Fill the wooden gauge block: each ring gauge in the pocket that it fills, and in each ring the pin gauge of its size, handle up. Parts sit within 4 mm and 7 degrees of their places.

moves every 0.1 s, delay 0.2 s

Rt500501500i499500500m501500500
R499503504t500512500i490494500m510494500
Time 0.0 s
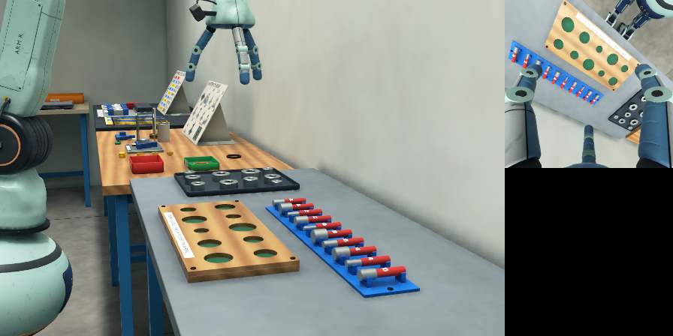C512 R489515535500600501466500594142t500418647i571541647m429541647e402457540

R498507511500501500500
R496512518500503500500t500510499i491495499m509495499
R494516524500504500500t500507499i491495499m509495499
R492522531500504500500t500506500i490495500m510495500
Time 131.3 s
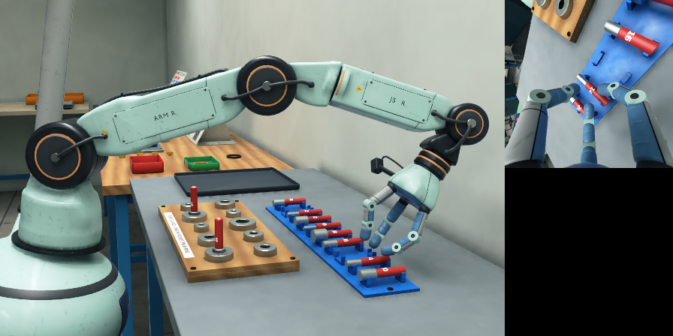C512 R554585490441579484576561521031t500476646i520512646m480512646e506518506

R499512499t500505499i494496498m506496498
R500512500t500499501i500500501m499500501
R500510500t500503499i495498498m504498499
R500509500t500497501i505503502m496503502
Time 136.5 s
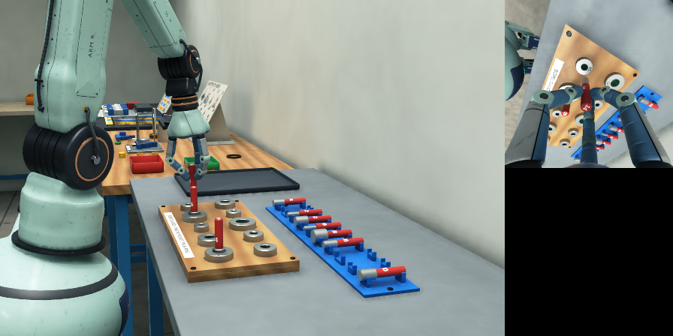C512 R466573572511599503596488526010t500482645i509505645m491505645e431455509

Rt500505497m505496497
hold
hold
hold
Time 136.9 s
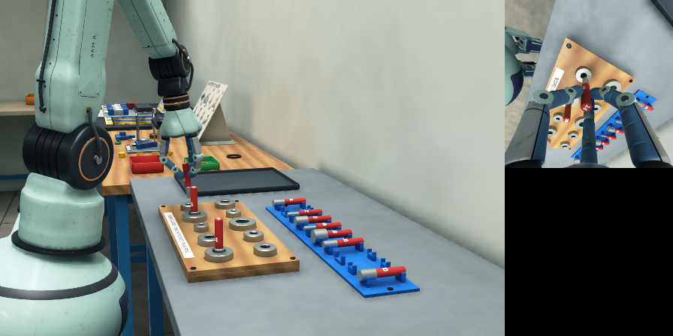C512 R463572575513599504596486526010t500482645i509505645m491505645e431455510

Rt500506498i495496497
hold
hold
R501503500500500502500
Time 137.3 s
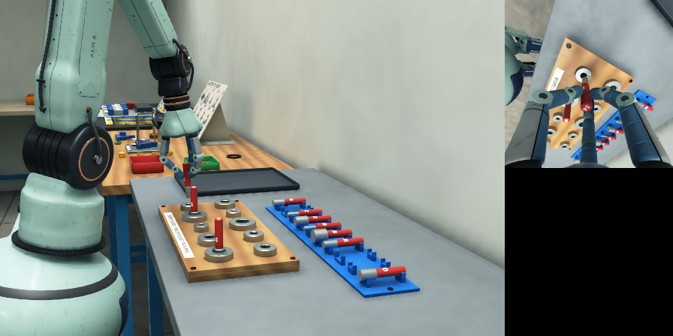C512 R463572575513599504596486526010t500481645i509505645m491505645e431455510

R501505500499500503500
R501507500499500504500
R501508500499500504500
R501508500
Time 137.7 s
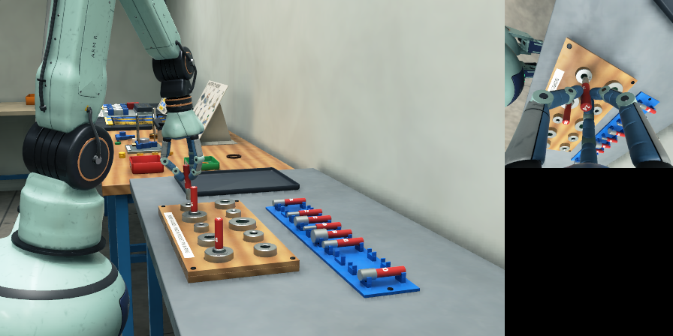C512 R464574575510599503596490526010t500481645i509505645m491505645e432455511

R500508500
R500509500
R500511500
R500510500t500506497i496495497
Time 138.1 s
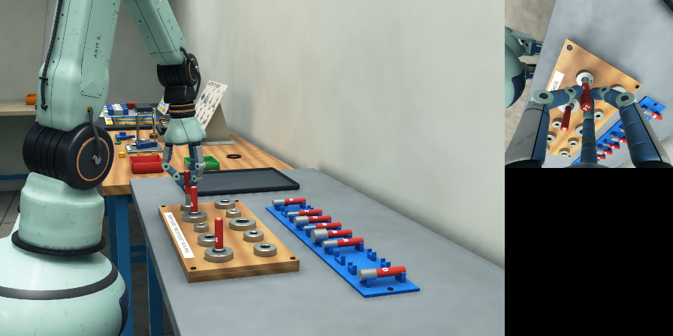C512 R464578575507600502596492526010t500481645i509505645m491505645e434456515

R500508500
hold
hold
R500500500
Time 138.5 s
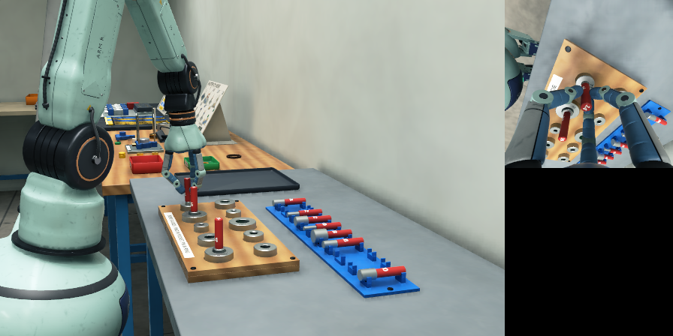C512 R464582575507600502596492526010t500481645i509504645m491505645e435457518

hold
Rt500505498i497497498m503498498
R500501500t500502499i499499499m501499499
Rt500499500i501500500m499500500
Rt500497500i503501500m497501500
R500499500t500495500i504502500m496502500
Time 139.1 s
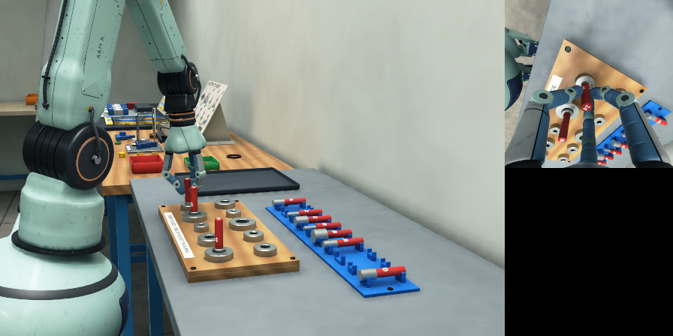C512 R464582575507600502596492526011t500481645i509505645m491505645e436457518

R500495500m496502500
R500489500t500498501i507504501m493504501
R500481500t500501501i507505501m493504501
R501473500t500501501i506504501m494504501
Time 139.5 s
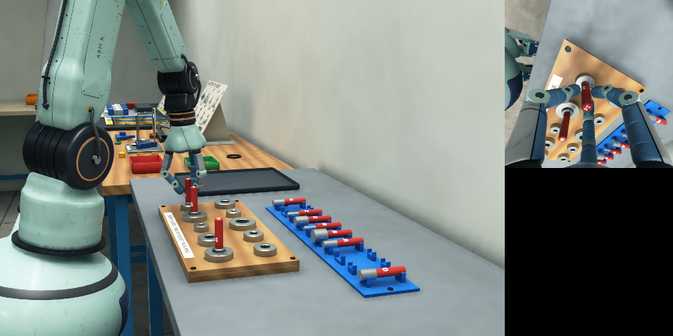C512 R464581575507600502596492526019t500477645i513506645m487507645e435456517

R503470500500500501500t500500501
R508472501499500503500i502502501
R524487506497500508500m499501501
R540504510496500514500
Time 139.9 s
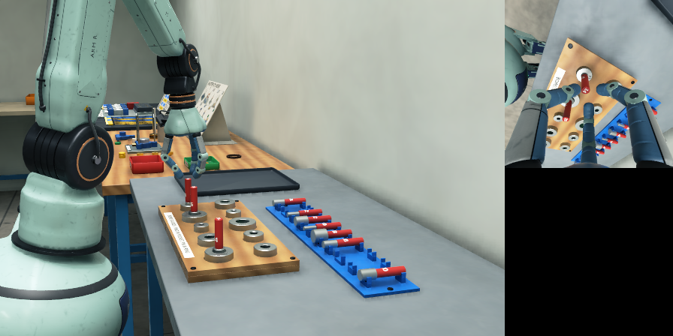C512 R464570575507600503596492527030t500477646i520511646m480511646e431455510

R549514512495500516500
R549516511495500516500
R549517511495500516500
R549517511496500515500
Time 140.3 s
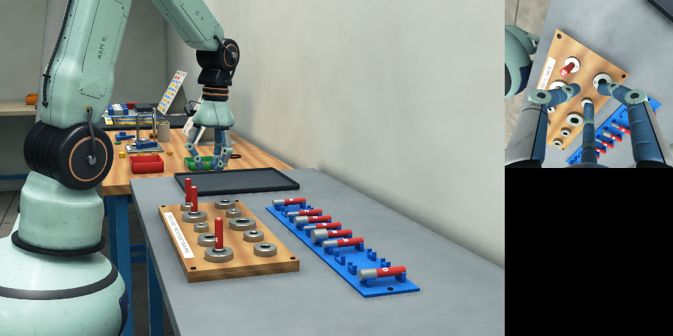C512 R479569579489599497596511526032t500476647i520512646m479512647e441459523

R549517511496500515500
R549517511495500516500
R548517512495500516500
R547517512495500515500
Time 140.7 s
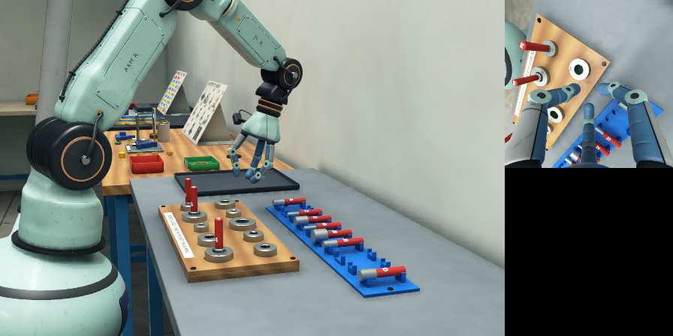C512 R500576583465593491590536525032t500476647i521512647m479512647e465474540

R541515510496500513500
R534513508497500511500
R523509506498500507500
R513506503498500504500
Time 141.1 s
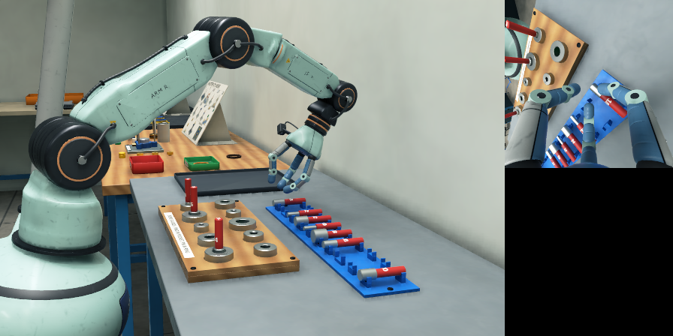C512 R520583588444582485579558522032t500476647i521512647m479512647e486503551

R505502502
R501501501
hold
hold
